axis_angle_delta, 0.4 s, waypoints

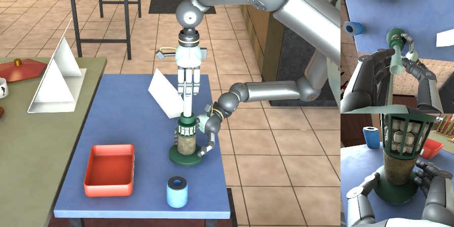R 540 0 38, 51 81 -30, 86 -47 19, 81, tips 0 -50 145, 23 49 147, 0 49 147, -23 49 147. L 550 10 260, 1 -1 -100, 20 -98 1, 21, tips 0 19 144, 23 -13 145, 0 -20 147, -23 -14 145. Base. Camera 428 1065 822, 14 -84 -52, -99 -16 0

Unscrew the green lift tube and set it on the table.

right position: -0.2 -0.1 -0.9; rotation: -0.79 0.61 0.00 1.0; gripper: 8.6; thumb: 0.0 -0.4 0.0; index: 0.0 0.0 0.0; middle: 0.0 0.0 0.0; ring: 0.0 0.0 0.0
left position: 0.0 0.0 0.1; rotation: -0.01 0.00 1.00 51.3; gripper: 0.6; thumb: 0.0 -0.8 -0.3; index: 0.0 -0.1 0.0; middle: 0.0 1.0 -0.3; ring: 0.0 -0.1 0.0
base: 0.0 0.0 0.0
